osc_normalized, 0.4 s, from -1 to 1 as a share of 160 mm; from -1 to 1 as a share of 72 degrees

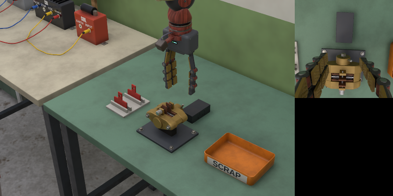R 765 -89 999, 1 0 -100, 44 -90 0, 63. Camera 230 -1146 1752, 31 77 -56, 92 -40 -4

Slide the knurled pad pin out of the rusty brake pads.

[-0.455, -0.175, -0.005, -0.001, 0.005, 0.095, 0.62]
